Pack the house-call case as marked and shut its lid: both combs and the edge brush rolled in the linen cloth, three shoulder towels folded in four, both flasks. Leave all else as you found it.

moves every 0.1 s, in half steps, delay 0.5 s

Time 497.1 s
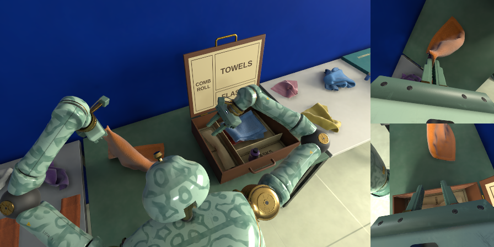C549 R519677393435574485463486592040e611660363 L418646371498590543559536428004e379639306

L523434498510512514500
L523432498512512514500
L522436500512512512500
L520448501509510509500
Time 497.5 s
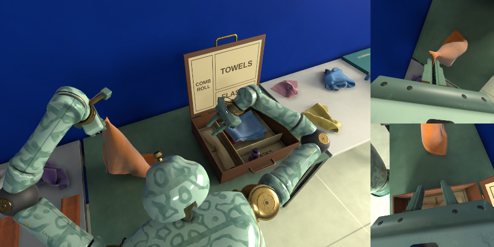C549 R519677393435574485463486592040e611660363 L422632370494586550548546426004e384630304

L514462500507508507500
L506478499
L502492498
hold
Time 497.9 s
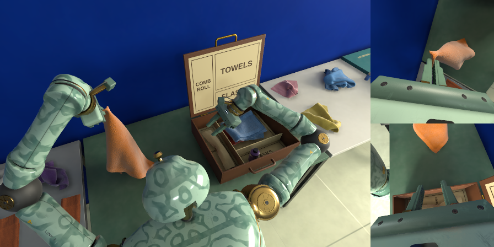C549 R519677393435574485463486592040e611660363 L427618370491582557537556426004e391622305

hold
hold
hold
hold
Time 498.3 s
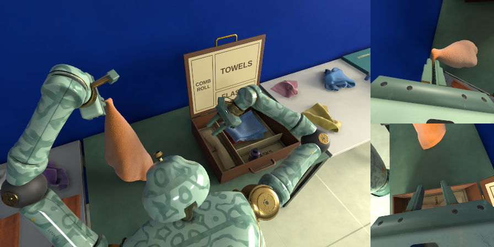C549 R519677393435574485463486592040e611660363 L430609370490578561529561427004e396618305

hold
hold
hold
hold
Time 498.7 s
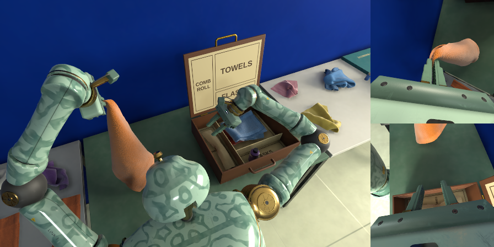C549 R519677393435574485463486592040e611660363 L430609370490578562529561427004e396618305

hold
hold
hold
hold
